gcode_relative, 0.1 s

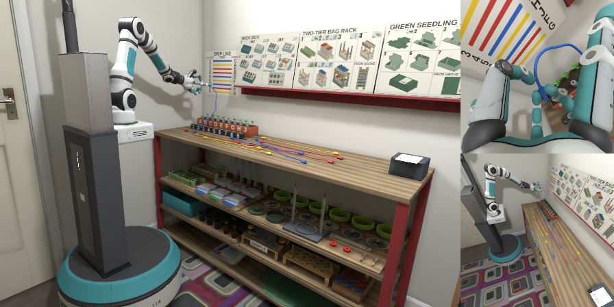R 722 179 1070, 95 -14 -29, -26 20 -94, 22, tips 0 -18 133, 110 -36 132, 12 16 133, -12 15 133, -113 -37 129. Base. Camera -623 -1312 1173, 71 65 -27, 68 -74 2

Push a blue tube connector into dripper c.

G91 G1 X15.3 Y-6.8 Z-20.9 A-2.9 B-1.0 C0.4 S7.5
